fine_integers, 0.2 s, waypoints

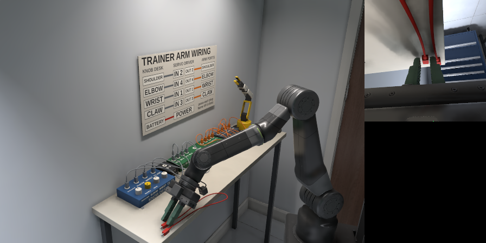R 556 363 840, 32 62 -71, -89 46 0, 17. Base. Camera 247 1079 1463, 32 -89 -34, -94 -33 -1
55593,36273,83999,-12566,20768,5172,1689,0,0,0

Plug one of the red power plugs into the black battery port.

55766,36579,83733,-12571,20744,5178,1689,-5,-7,1
